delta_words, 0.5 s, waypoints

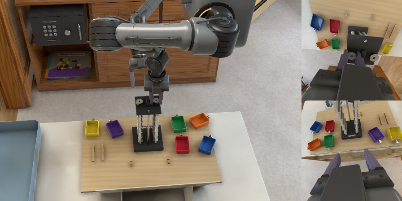R -21 1293 1359, 11 71 -70, -99 0 -16, 74. L 37 1190 1160, 0 100 0, -100 0 0, 26. Base. Camera 1449, 1 72 70, 100 -1 0

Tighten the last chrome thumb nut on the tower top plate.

R right 0 L right 1 up 1 cw 21 close 10 B500500500
